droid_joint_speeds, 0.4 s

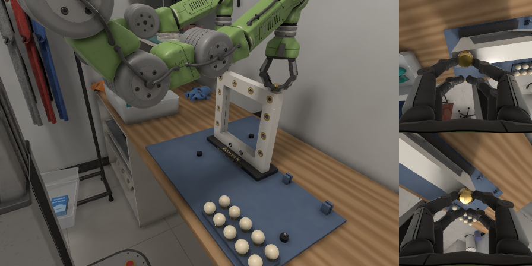R joints -6 35 52 32 104 165 162, 632 -137 1137, 1 -1 -100, 63 -78 1, 24, tips 19 -19 145, 18 20 146, -18 9 141, -18 -10 141. L joints -6 30 71 11 121 147 -153, 619 143 1135, -1 0 -100, -16 -99 0, 22, tips 18 18 145, 18 -20 146, -18 -9 140, -18 9 140. Torso joints 801. Base. Camera 41 -646 1391, 46 74 -50, 86 -52 2

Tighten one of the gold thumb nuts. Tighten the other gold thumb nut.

[0.00, -0.01, 0.01, 0.00, 0.00, 0.00, 0.00, 0.71, 0.000, -0.017, 0.000, 0.000, 0.019, 0.001, 0.000, 0.031, 0.010, 0.000, -0.029, 0.010, 0.00, -0.01, 0.01, 0.00, 0.00, 0.00, 0.00, 0.71, 0.001, 0.023, 0.004, 0.000, -0.019, 0.001, 0.000, -0.029, 0.010, 0.000, 0.031, 0.009, 0.000, 0.000, 0.000, 0.000]
